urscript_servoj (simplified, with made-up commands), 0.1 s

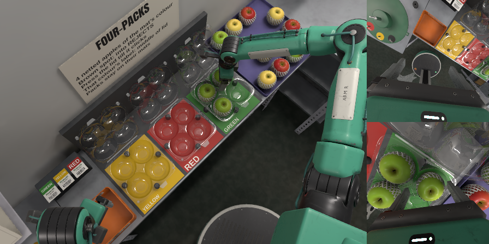R joints -31 105 2 98 100 -55 -13, 476 -603 65, 6 0 -100, 39 -92 2, 94. L joints 113 25 -87 88 -69 103 -113, 575 73 406, 0 0 -100, 0 -100 0, 110. Torso joints 676. Base. Camera 380 -12 1193, 13 -29 -95, -92 -40 0
right: servoj([-0.5359, 1.8392, 0.0269, 1.7104, 1.7444, -0.9644, -0.2256])
right: rq_move(37)
left: servoj([1.9723, 0.4285, -1.5166, 1.5429, -1.2059, 1.7942, -1.9755])
left: rq_move(0)
set_torso([0.676])
set_base([0.000, 0.000, 0.0000])

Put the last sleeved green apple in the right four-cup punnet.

right: servoj([-0.4839, 1.8330, 0.0016, 1.7178, 1.7432, -0.9906, -0.2276])
left: servoj([1.9725, 0.4289, -1.5164, 1.5439, -1.2057, 1.7941, -1.9749])
set_base([0.000, 0.000, -0.0002])
